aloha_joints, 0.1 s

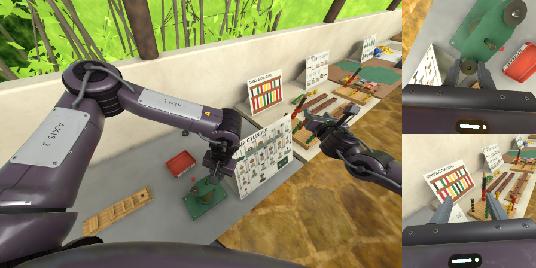R joints 76 87 -96 115 13 -42 -93, 618 -424 357, 96 -24 -17, -24 -97 0, 61. L joints 104 7 -107 105 -72 9 168, 382 -33 198, 0 0 -100, 32 95 0, 31. Torso joints 821. Base. Camera 135 5 711, 67 7 -74, 10 -99 0
[1.811, 0.126, -1.871, 1.826, -1.251, 0.157, 2.938, 0.28, 1.335, 1.520, -1.680, 2.013, 0.221, -0.726, -1.630, 0.56, 0.821, 0.000, 0.000, 0.000]

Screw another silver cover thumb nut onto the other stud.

[1.804, 0.123, -1.876, 1.823, -1.246, 0.149, 2.936, 0.18, 1.335, 1.520, -1.680, 2.013, 0.221, -0.726, -1.630, 0.56, 0.821, 0.000, 0.000, 0.000]
